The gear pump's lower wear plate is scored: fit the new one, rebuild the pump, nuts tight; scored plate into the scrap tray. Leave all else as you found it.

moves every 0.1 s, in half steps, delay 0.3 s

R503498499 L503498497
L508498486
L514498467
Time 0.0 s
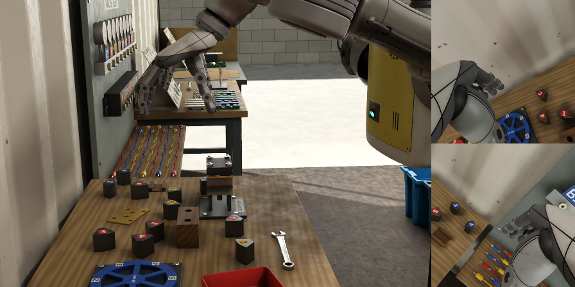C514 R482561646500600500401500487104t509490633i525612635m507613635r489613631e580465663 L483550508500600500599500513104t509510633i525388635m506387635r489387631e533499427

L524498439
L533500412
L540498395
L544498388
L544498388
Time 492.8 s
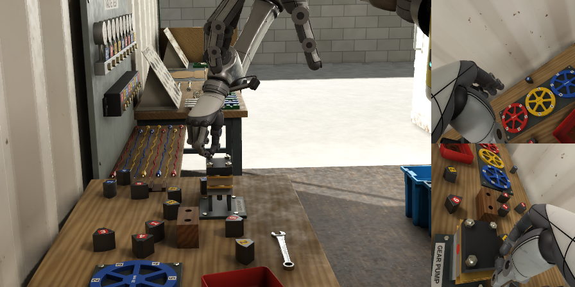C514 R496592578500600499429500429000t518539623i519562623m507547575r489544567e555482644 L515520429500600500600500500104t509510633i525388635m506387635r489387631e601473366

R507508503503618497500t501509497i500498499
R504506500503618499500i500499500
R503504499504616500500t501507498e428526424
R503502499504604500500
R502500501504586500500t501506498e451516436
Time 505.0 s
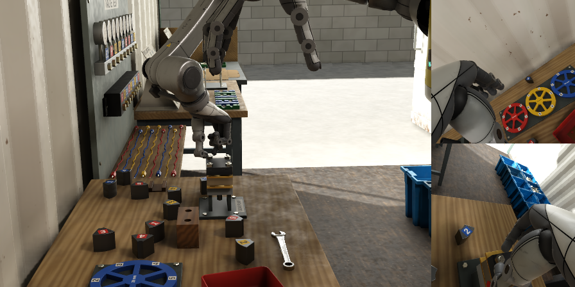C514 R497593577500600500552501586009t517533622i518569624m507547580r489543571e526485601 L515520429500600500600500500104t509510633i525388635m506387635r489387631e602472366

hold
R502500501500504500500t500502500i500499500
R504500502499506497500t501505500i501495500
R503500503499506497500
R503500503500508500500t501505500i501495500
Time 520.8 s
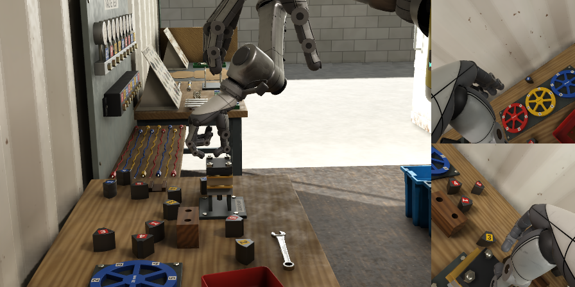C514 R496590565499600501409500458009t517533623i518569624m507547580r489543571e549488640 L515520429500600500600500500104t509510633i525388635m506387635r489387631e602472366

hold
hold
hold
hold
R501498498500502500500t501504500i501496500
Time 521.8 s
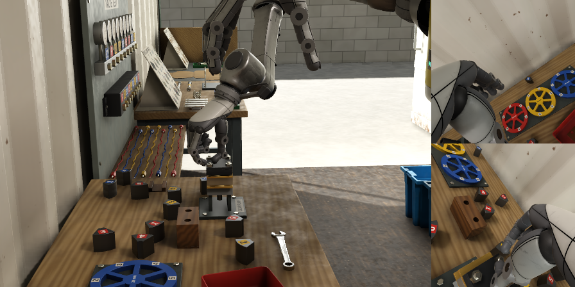C514 R497593563500600500415500447002t518538623i519565624m507547580r489543571e549489640 L515520429500600500600500500104t509510633i525388635m506387635r489387631e602473366

R502498501500508500500t500500499i501494500
R500500500500512500500t501507498i501496498
R502502501500528500500t502516494i502489493m500500497r500500498
R504502502499544502500t503524490i504482488r500500497
R504502500499552502500t503527487i504479486m500500496r500500497e480520481
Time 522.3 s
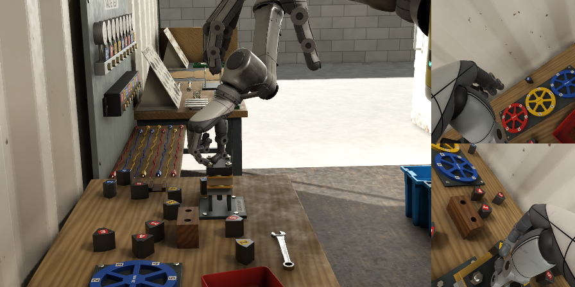C514 R496593563500600500412500453000t517538623i519560625m507547580r489543571e549490640 L515520429500600500600500500104t509510633i525388635m506387635r489387631e602473366

R503504499500552500500t504526488i505479486m500500497r500500497
R503506499500554500500t503526488m500500497r500500497
R503506499500554500500t503526488m500500497r500500497e469520465
R503506499500554500500t504526487m500500497r500500497
R503506497500554500500t504526487m500500497r500501497e466516457
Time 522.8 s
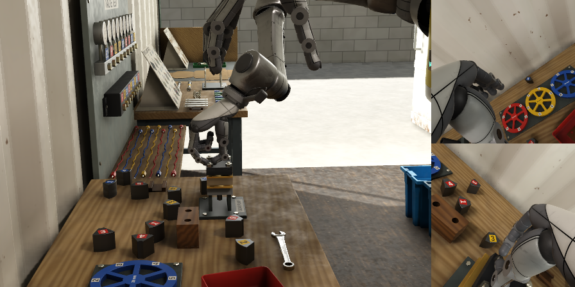C514 R497593563499600500400499494000t518539624i519561624m507548575r489544567e545494636 L515520429500600500600500500104t509510633i525388635m506387635r489387631e602473366

R504506495500554500500t504527487m500500497r500501497
R502506494501550498500t504527488m500500497r500501497
R502506494501532498500t504526488m500500497r500501498
Rt504526488m500501498
Rt504526488r500502499
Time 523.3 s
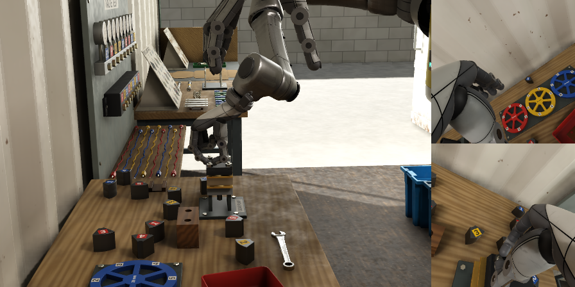C514 R497593563499600500408500540000t518538624i519560624m507548570r489545562e538497628 L515520429500600500600500500104t509510633i525388635m506387635r489387631e601473366

Rt504526488m500501499
R502498501t504526488
Rt504526488
R500500500t504526487
Rt504526487
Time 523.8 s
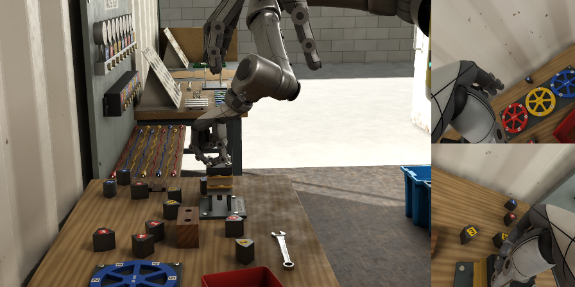C514 R497593563500600500411500545000t518539624i519561624m507549568r489547560e537497627 L515520429500600500600500500104t509510633i525388635m506387635r489387631e602473366

R502498501t504526487
Rt504526487
Rt504526487
Rt504526487
Rt504526487
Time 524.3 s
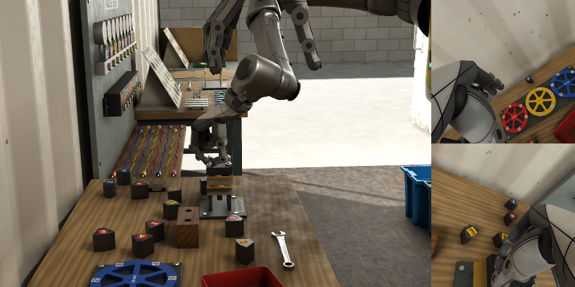C514 R497593563500600500411500545000t518539624i519561624m507549567r489547560e537497627 L515520429500600500600500500104t509510633i525388635m506387635r489387631e602473366

Rt504526487
Rt504526487
Rt504526487
Rt504526487
R502500501t502515494i503488494
R501504498500498500500t500501500i500499500
R500506496500496500500t500499500i500501500
R500506496500492500500
R501504498500490500500t500498500i500502500
R502500501500488500500
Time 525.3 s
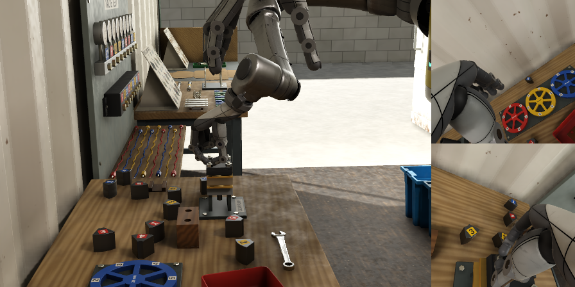C514 R497593563500600500410500545000t518539624i520561624m507549567r489547560e537497627 L515520429500600500600500500104t509510633i525388635m506387635r489387631e602473366

R504496502500488500500t499495500i499505500
Rt499493499i499507500m500499505r500498505
Rt499496499m500498508r500497507
Rt500499499m500499509r500497507
Ri500500499m500500506r500499506
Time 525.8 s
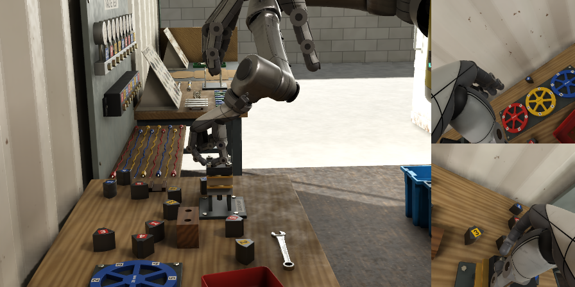C514 R497593562500600500407500536006t517534624i519565624m507549568r489547560e538497628 L515520429500600500600500500104t509510633i525388635m506387635r489387631e602473366

R505494504500496500500m500500505
R508482512500488500500m500500502r500500503
R517478527500468500500m500500502
R530486546498438499500e570470580
R542494559498416499500e596470596
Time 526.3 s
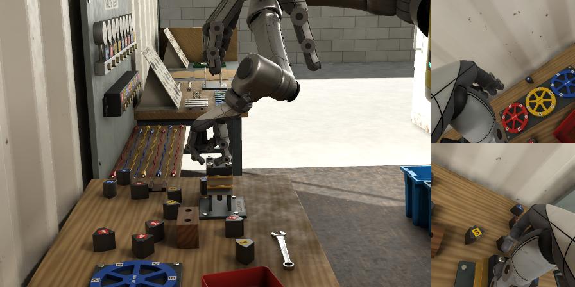C514 R497592563500600500406500534010t517532623i518569623m507547579r489544570e539496630 L515520429500600500600500500104t509510633i525388635m506387635r489387631e602473366

R545498563498410499500e603472590
R538504553498424499500e584482564
R523516534498452499500
R511520515498478499500
R503512503
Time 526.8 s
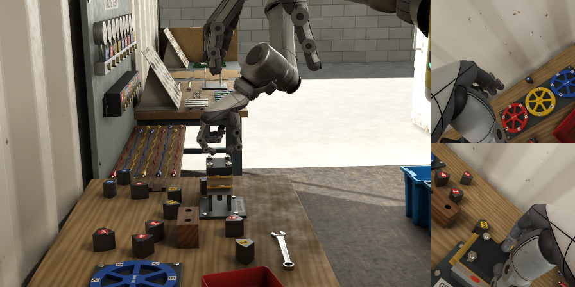C514 R505590575500600501404500473010t517532623i518569623m507547580r489543571e561489650 L515520429500600500600500500104t509510633i525388635m506387635r489387631e602473366

hold
hold
hold
R504498502
hold
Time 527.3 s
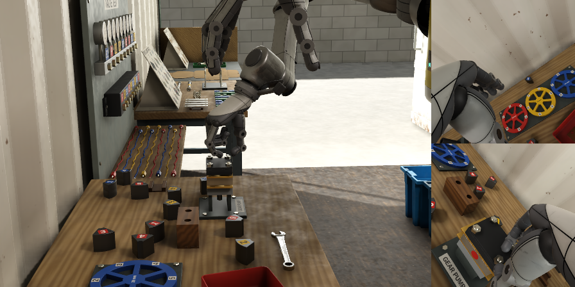C514 R507593578500600500409500459010t517532623i518569623m507547580r489543571e563490652 L515520429500600500600500500104t509510633i525388635m506387635r489387631e602473366

hold
hold
R504498502
hold
hold
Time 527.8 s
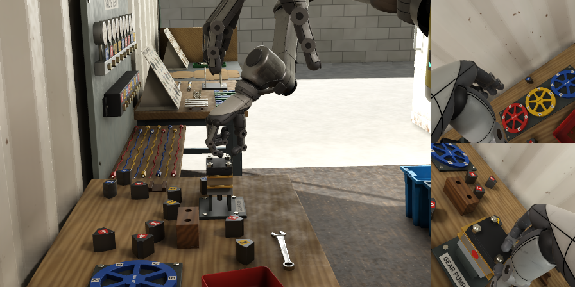C514 R507593578500600500409500459010t517532623i518569623m507547580r489543571e563490652 L515520429500600500600500500104t509510633i525388635m506387635r489387631e602473366

R503500499t501502500
R501500498500502500500t501506500i500496501
R501500498500504500500
R502498501500504500500t501506500i500495500
R502498501500504500500t501506500i501494500
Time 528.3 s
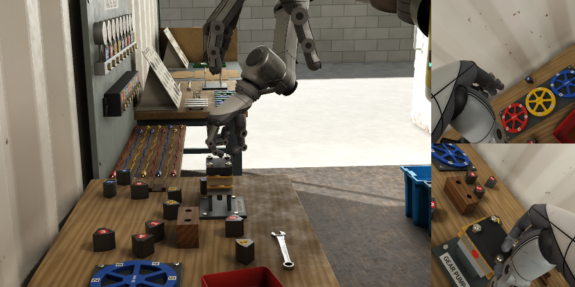C514 R507593578500600500409500459009t517533623i518569623m507547580r489543571e563490652 L515520429500600500600500500104t509510633i525388635m506387635r489387631e602473366

R502498501500504500500t501506500i501494500
R503498499500508500500t500501500i500494500
R502498501500514500500t501503499i500498499
R502502501500528500500t501511495i502491494m500500499r500500499
R504502502500542500500t502519491i503483489m500500496r500500497
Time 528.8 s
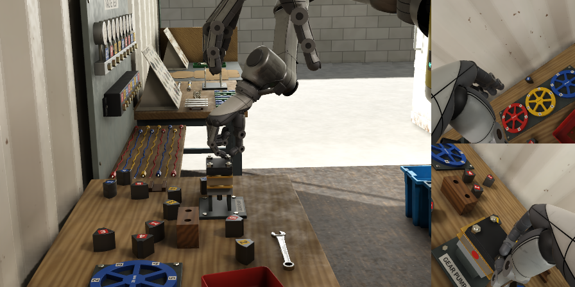C514 R507593578500600500407500463000t518540624i519562625m507547580r489543571e563491652 L515520429500600500600500500104t509510633i525388635m506387635r489387631e602473366

R504502500500550500500t503525488i504478486e470518478
R503504497500554500500t503525488i503478486m500500497r500500497
R503506497502554501500t503525488m500500497r500500497
R503506499502554501500t503525488m500500497r500500497e458520467
R503506499500554500500t503525488m500500497r500500497
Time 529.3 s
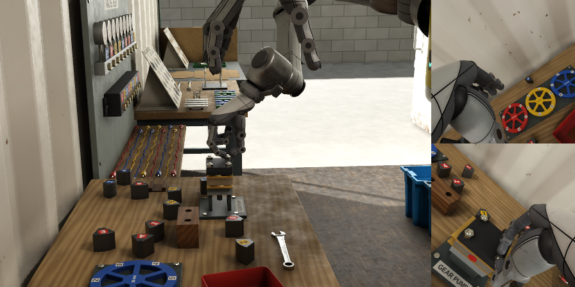C514 R507593578500600499400500490000t518540623i523561624m507547577r489543569e560493650 L515520429500600500600500500104t509510633i525388635m506387635r489387631e602473366

R503506497500554500500t504526488m500500497r500501497
R503506497500554500500t504526488m500500497r500501497e457520458
R502506496501550498500t504526488m500500497r500501497
R502506494501532498500t504526488m500501497
Rt504526487i505479487r500501498
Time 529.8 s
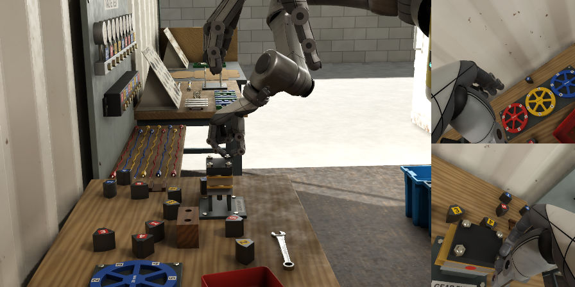C514 R508593579499600499409500542000t518539623i519561624m507547572r489544564e549498642 L515520429500600500600500500104t509510633i525388635m506387635r489387631e601473366

R500506496t504526488m500501498
Rt504526488r499502499
R502498501500500500500t504526487
Rt504526487
R500500500t504525487
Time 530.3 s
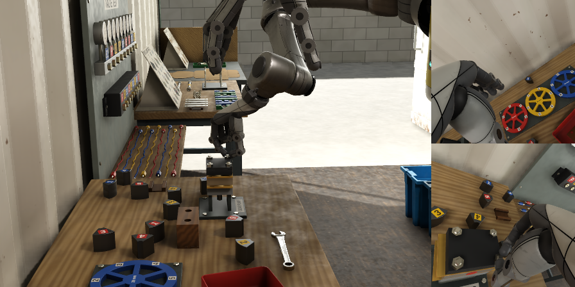C514 R508593578500600500419500558000t518539623i519561624m507548568r489546560e547499639 L515520429500600500600500500104t509510633i525388635m506387635r489387631e601473366

Rt504525487
R502498501t504525487
Rt504525487
Rt504526487
Rt504525487
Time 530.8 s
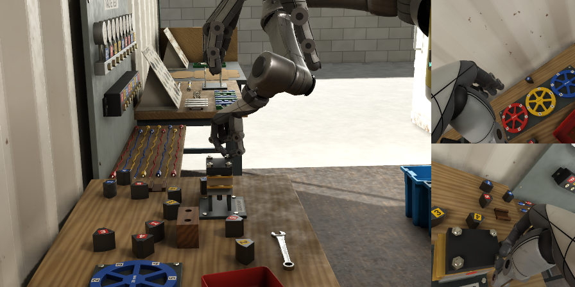C514 R508593578500600500419500558000t518539624i519561624m507548567r488547560e547499639 L515520429500600500600500500104t509510633i525388635m506387635r489387631e602473366

Rt503524489i504480488
R503500499t501512495i502490495
R500504496500496500500t500499500i500499500
R498506495500494500500i500501500
R500506496500492500500t500499500
R501502498500488500500t500499500i500502500
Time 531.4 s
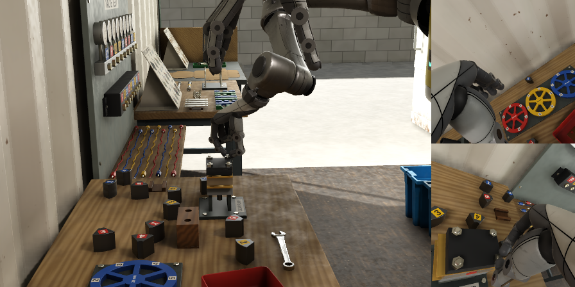C514 R508593578500600500419500558000t518539624i519561624m507548567r488547560e547499639 L515520429500600500600500500104t509510633i525388635m506387635r489387631e602473366

R503498499500486500500t500498500i500502500
R504496502500490500500t499494500i499505500m500500501r500499501
Rt499493499i499507500m500499506r500498505
Rt499496499i499504500r501497507
Rt500499499m500500506r501498507
